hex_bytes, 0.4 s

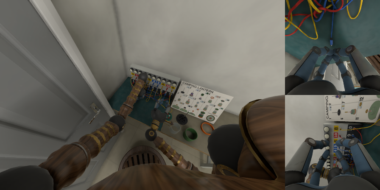R 180 689 410, 44 0 90, -64 71 31, 36, tips 0 -28 179, 28 0 178, 0 28 179, -28 0 179. L -67 832 548, -25 96 -12, 96 23 -16, 5, tips 0 13 175, 10 1 174, 0 -11 174, -10 1 173. Base. Head -10 54. Camera 904, 0 81 58, 100 0 0

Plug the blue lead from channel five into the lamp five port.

800800800800800800D0D8008008008008008008008008008008008007FE80481580C7D77F1E5D8008D68879587F88DE7FF6B38DF6AB8048DC800800800800800
